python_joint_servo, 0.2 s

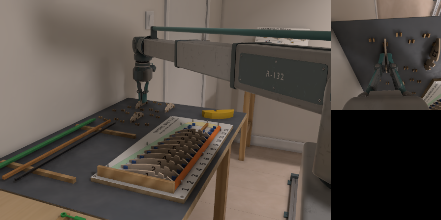R joints 45 88 287 285 0 -88 45, 781 -726 28, 0 0 -100, -100 0 0, 3. Torso joints 659. Camera 171 502 397, 36 -89 -29, -92 -39 2
arm.servo_j([0.782, 1.528, 0.287, 0.285, -0.001, -1.530, 0.788])
arm.gripper.move(0.003)
torso.move(0.659)

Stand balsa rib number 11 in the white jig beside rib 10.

arm.servo_j([0.782, 1.530, 0.287, 0.285, -0.001, -1.532, 0.788])
arm.gripper.move(0.000)
